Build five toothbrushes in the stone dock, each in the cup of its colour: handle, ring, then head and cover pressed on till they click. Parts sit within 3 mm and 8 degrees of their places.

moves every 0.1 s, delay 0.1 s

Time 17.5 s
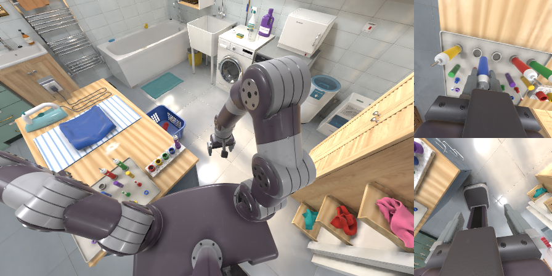C557 R514660332500600501598500520094e526542300 L334684296499600500567501574027e379580276

L547484528
L549488529
L549490529
L550492530
L550494530
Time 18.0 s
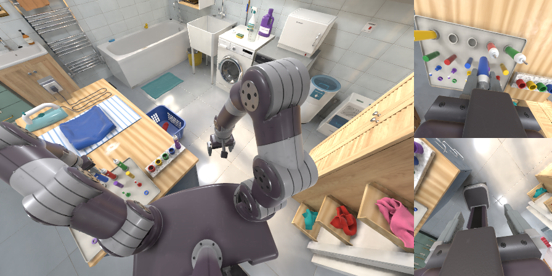C557 R514660332500600501598500520094e526542300 L358678311499600500567501574027e392567285

L550496529
L550498530
L550499530
L549499530
L550500530
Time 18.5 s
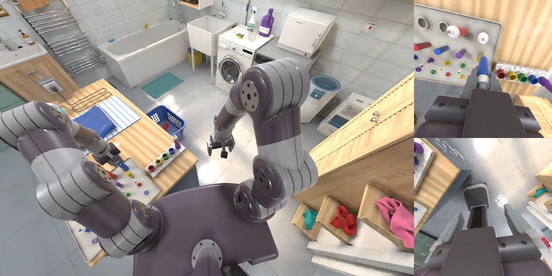C557 R513660332500600501598500520094e526542299 L383677326500600499567501574027e406562295

L549502529
L550503529
L549504529
L549505530
L549506530501500500500
